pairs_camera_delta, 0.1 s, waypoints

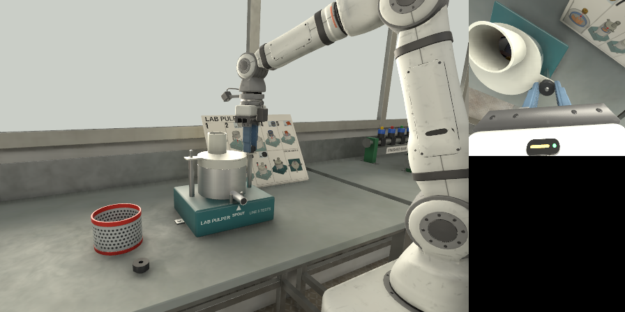R 46 -26 782, -2 98 21, 48 -18 86, 31. Camera 332, 2 -98 -21

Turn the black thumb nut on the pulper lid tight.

position x=+1 y=+0 z=+0 rotation rx=-0.4 ry=-0.6 rz=+0.2 grip=+10
